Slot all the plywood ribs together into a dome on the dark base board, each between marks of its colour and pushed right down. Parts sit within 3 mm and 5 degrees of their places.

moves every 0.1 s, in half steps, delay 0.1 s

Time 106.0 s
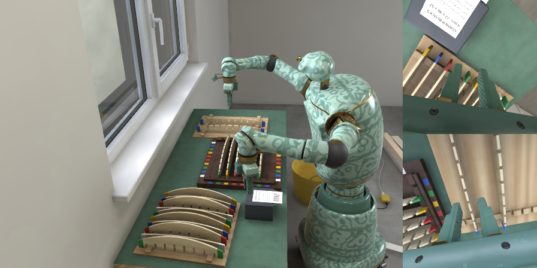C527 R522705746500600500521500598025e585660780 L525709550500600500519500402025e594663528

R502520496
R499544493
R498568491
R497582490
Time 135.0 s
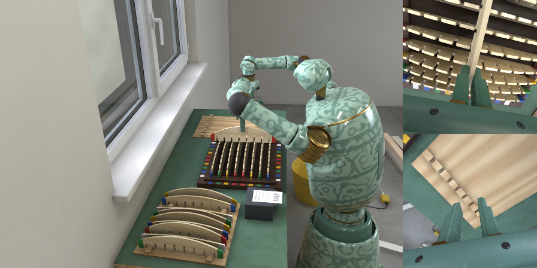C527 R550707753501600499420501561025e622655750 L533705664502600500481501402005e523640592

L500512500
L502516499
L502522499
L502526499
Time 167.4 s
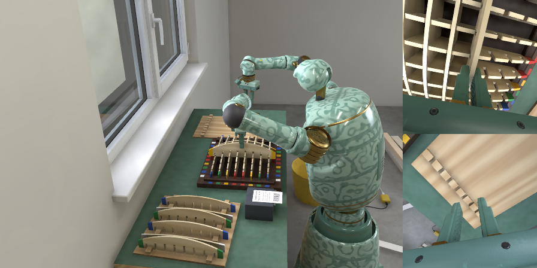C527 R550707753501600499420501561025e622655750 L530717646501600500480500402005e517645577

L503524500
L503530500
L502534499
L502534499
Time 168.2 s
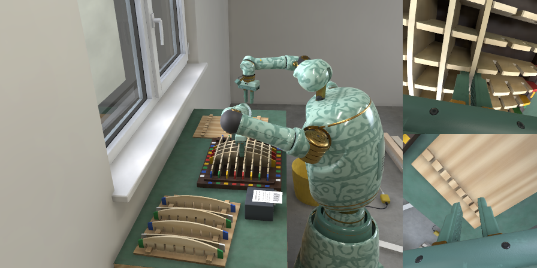C527 R550707753501600499420501561025e622655750 L530728647501600500480500402005e514652578

hold
hold
L502502499
L502500499500500500520
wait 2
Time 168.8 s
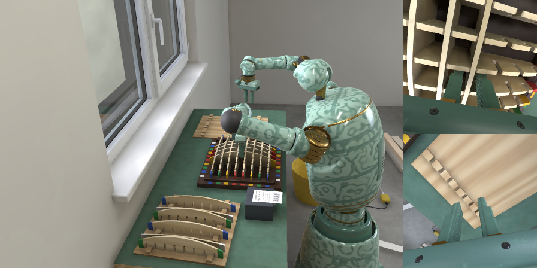C527 R550707753501600499420501561025e622655750 L530728647501600500481500402025e514652578

L500498500
L500494500
L500476500
L500452500
L499426496
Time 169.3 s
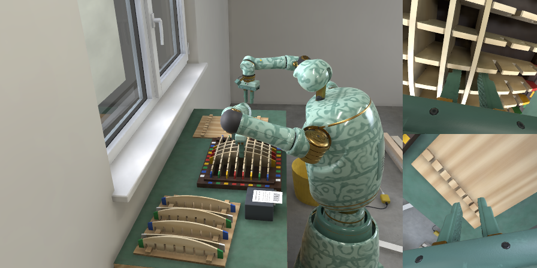C527 R550707753501600499420501561025e622655750 L529726647501600500480500402025e515651578

L493410488
L476422460
L459446431
L446474411
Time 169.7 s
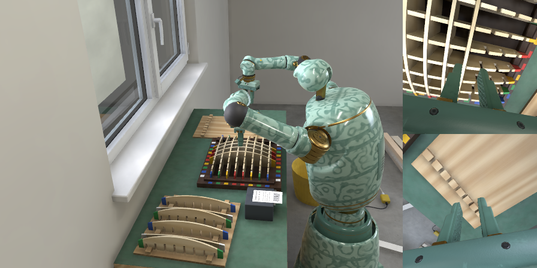C527 R550707754501600499420501561025e622655750 L527710643500600500480500402025e518642571

L442492406
L441504404
L441508404497502500500
L442510403
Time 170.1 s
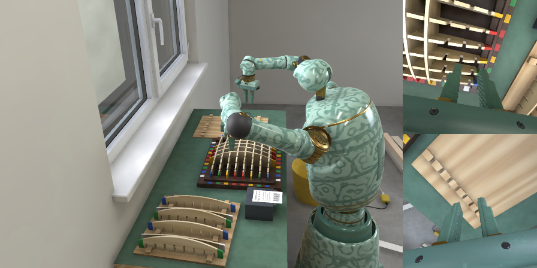C527 R550707753501600499420501561025e622655750 L515707624501600501480501402025e519645551

L442510403498502501500
L441510404498502501500
L439508403
L441510401
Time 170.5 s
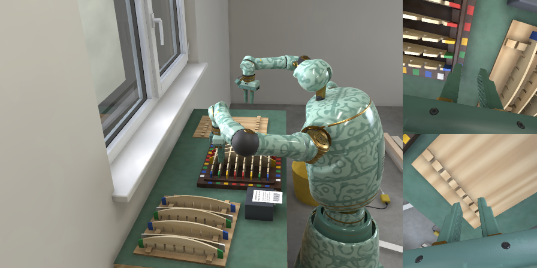C527 R550707753501600499420501561025e622655750 L502708604500600501478501402025e523653534

L442510403497502500500
L439510403
L441510404
L441510404498502501500
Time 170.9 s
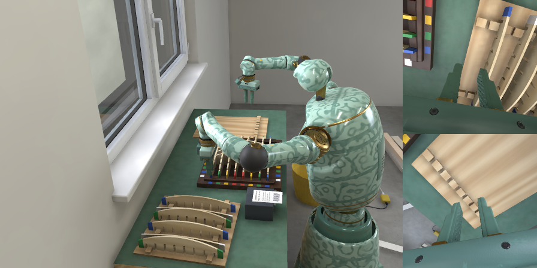C527 R550707753501600499420501561025e622655750 L489710584501600501477501403025e528660522

L442508403
L447508409
L453508423497502502500
L465506441
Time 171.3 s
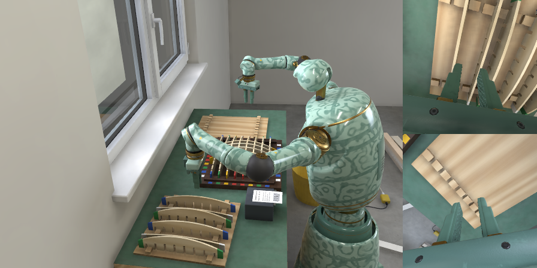C527 R550707753501600499420501561025e622655750 L477711565501600501476501403025e531666517

L476504460
L487502477
hold
hold
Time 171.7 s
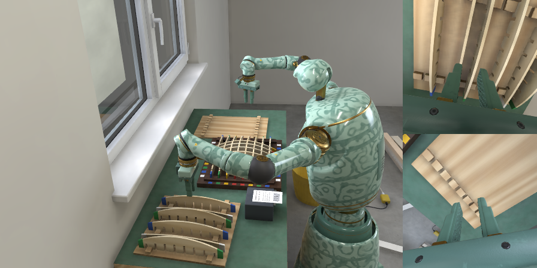C527 R550707753501600499420501561025e622655750 L471712556500600500475500403025e532667516

hold
L501516494
L499536488
L498556484
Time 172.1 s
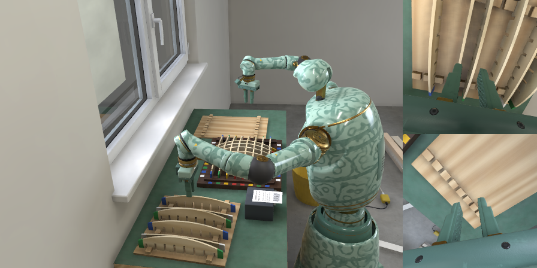C527 R550707753501600499420501561025e622655750 L471714555499600500476500403025e532667516

L496566482
L499564486
L502556493500502500500
L503542498
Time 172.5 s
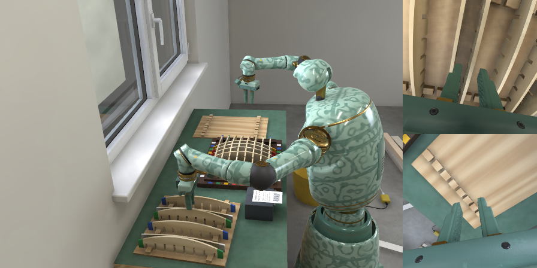C527 R550707753501600499420501561025e622655750 L470727552500600500476500403025e532672514

L502528499
L500514500
hold
hold
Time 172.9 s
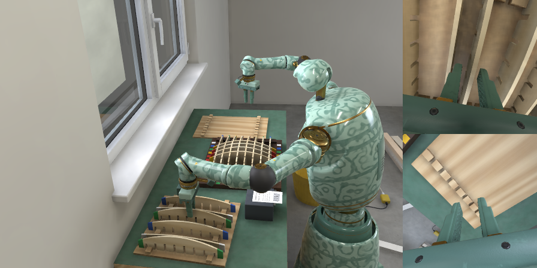C527 R550707753501600499420501561025e622655750 L470734552500600499475499403025e532674514

L502498499500500500475
L502498499
hold
hold
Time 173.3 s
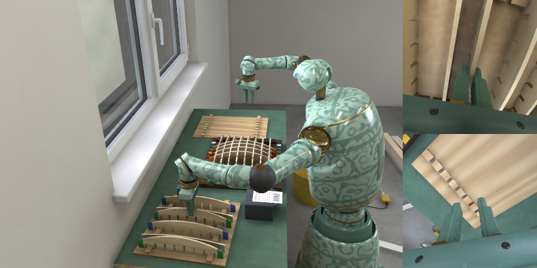C527 R550707753501600499420501561025e622655750 L470734552500600499475499403005e532674514

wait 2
L500476500
L500452500
L501424502
L504408505500498500500e500470503
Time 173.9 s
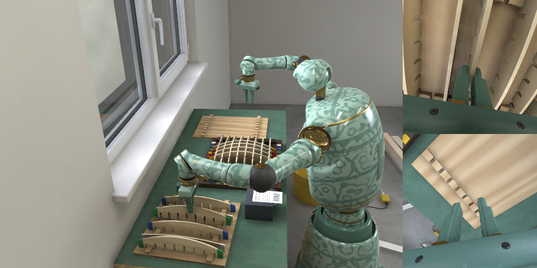C527 R550707753501600499420501561025e622655750 L470731552500600500475500403005e532673514

Re499498498 L511406524e496464511
Re499500498 L522414548e492464516
L535438571e490466520
L544462585e486474521
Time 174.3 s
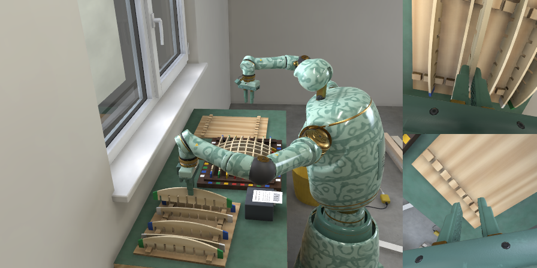C527 R550707753501600500420501561025e622655750 L472710557499600500476500403005e532666516

L549480596e484478525
L551490598502498499500e482476529
L552496599e480472536
L552498599
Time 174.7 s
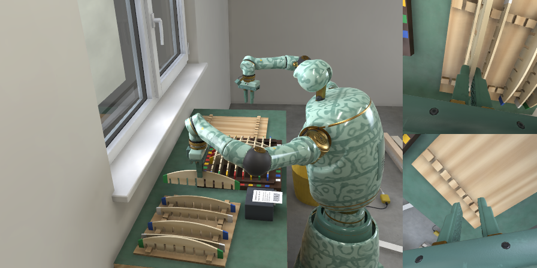C527 R550707753501600500420501561025e622655750 L482705576499600499476499403005e529661521

L552498599
L551498598502498499500
L551500598
L551500598
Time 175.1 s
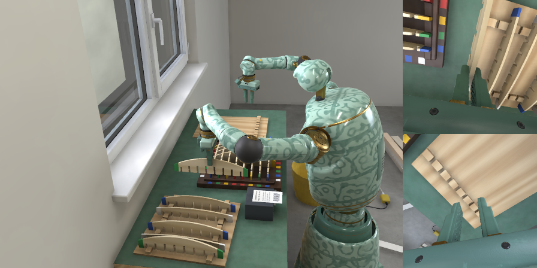C527 R550707753501600500420501561025e622655750 L493705597500600499477499403005e523654531

L552500599503500500500
L553500601503498500500
L552498599
L549498599
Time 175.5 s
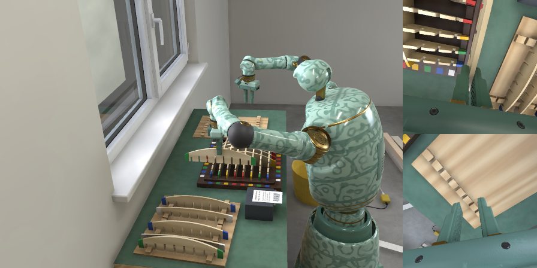C527 R550707753501600500420501561025e622655750 L502705615500600499478499403005e519648547

L549500599
L552500599502498499500
L552498599
L550498600
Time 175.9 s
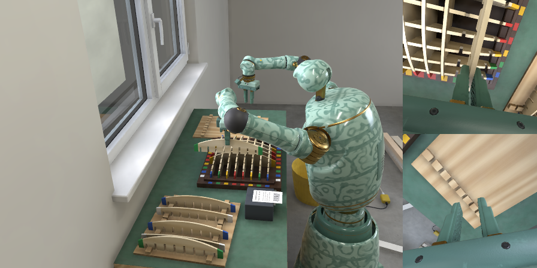C527 R550707753501600500420501561025e622655750 L514705638501600499479499402005e517643566

L550500600503498500500
L552500599
L552500599
L551502598
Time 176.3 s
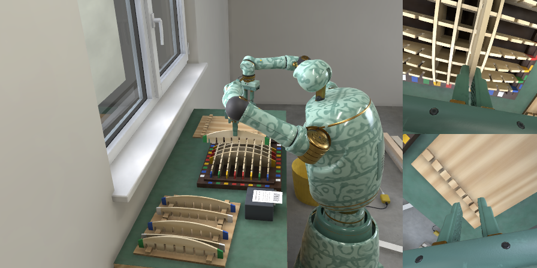C527 R550707753501600500420501561025e622655750 L525705659501600499480500402005e521641587

L544508590
L538514575
L528520552
L516522531
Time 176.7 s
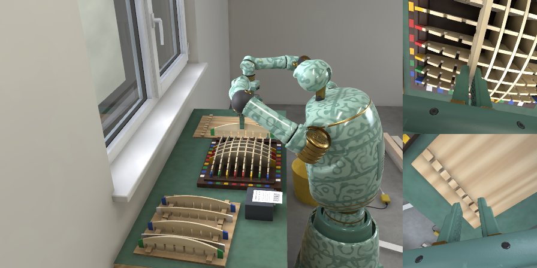C527 R550707754501600499420501561025e622655750 L534707678502600499480499402005e528643606

L507514512
L504504505
hold
hold
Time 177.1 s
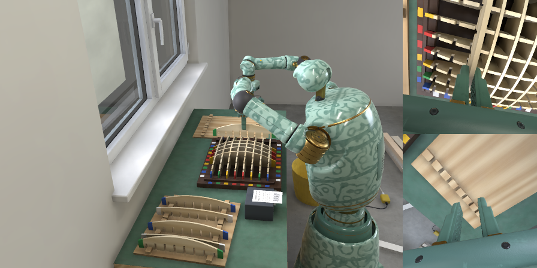C527 R550707754501600499420501561025e622655750 L536710682501600500480500402005e529646610

L503504498
L506510498
L506512498
L502514499
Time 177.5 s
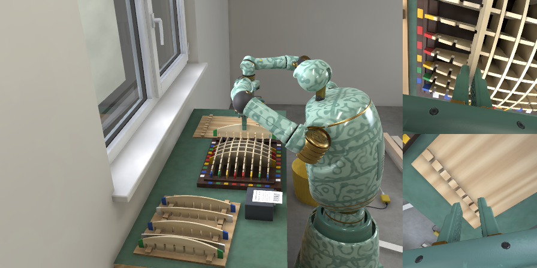C527 R550707754501600499420501561025e622655750 L537711682502600500480500402005e529646610

L502522499
L502530499
L502532499
L502530499
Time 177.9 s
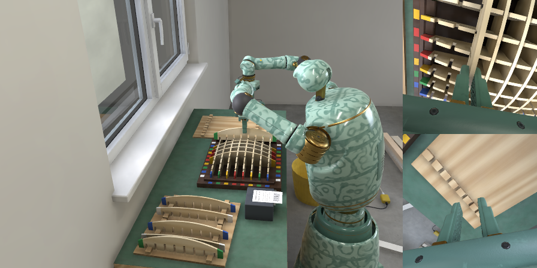C527 R550707753501600499420501561025e622655750 L537716682501600500480500402005e528649611

L502526499
L502520499
L502522499
L502528499
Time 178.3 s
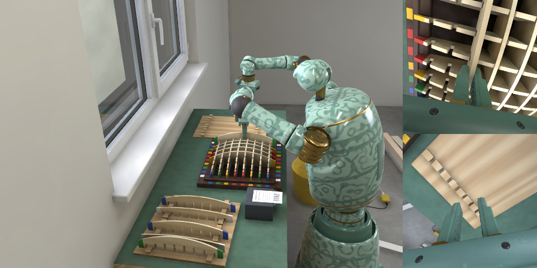C527 R550707753501600499420501561025e622655750 L537722682501600500480500402005e527652611

L500532500
L502530499
L503522500
L503514500
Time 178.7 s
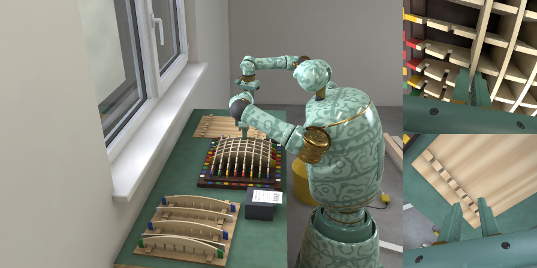C527 R550707753501600499420501561025e622655750 L537729682502600500480500402005e526655612

hold
L503506500
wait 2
L503504500
L503500500500500500520
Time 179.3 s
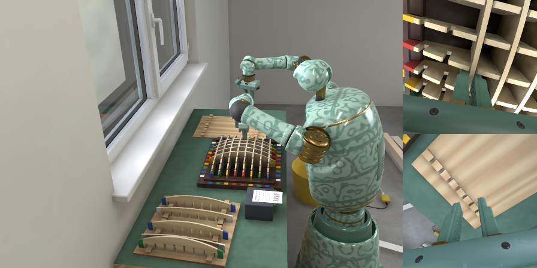C527 R550707753501600499420501561025e622655750 L537730682502600500480500402005e526656612

hold
hold
hold
L500494497
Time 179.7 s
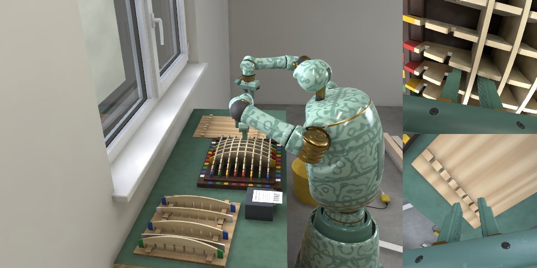C527 R550707754501600499420501561025e622655750 L537730682502600500480500402025e526656612

L499476498
L500452500
L498424497
L495408486
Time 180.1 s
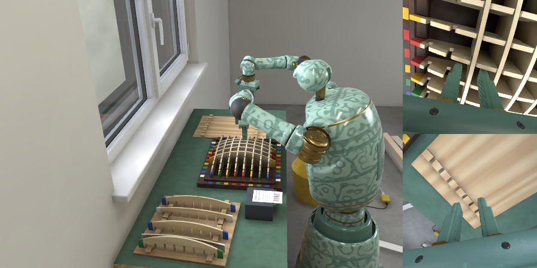C527 R550707754501600499420501561025e622655750 L537723682502600500480500402025e526654612

L481418456
L469444425500500500500
L459470405
L456488398
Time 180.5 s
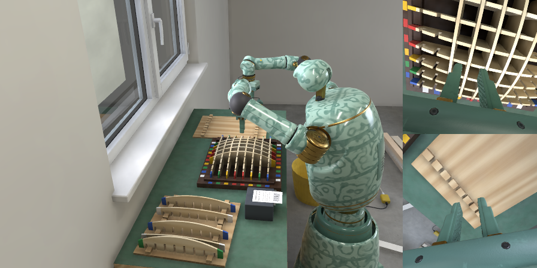C527 R550707754501600499420501561025e622655750 L533709673501600501480501402025e525644601

L456498395
L455502393
L455504393
L455504396497502500500
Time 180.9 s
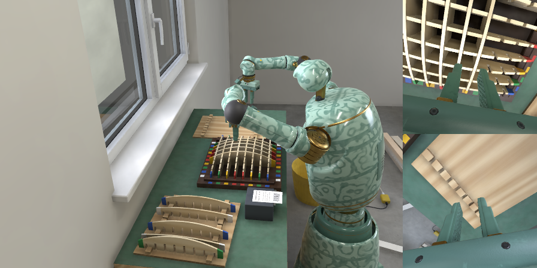C527 R550707753501600499420501561025e622655750 L522708649501600501480501402025e518643579

L455506396
L456506395
L455504393
L455504393
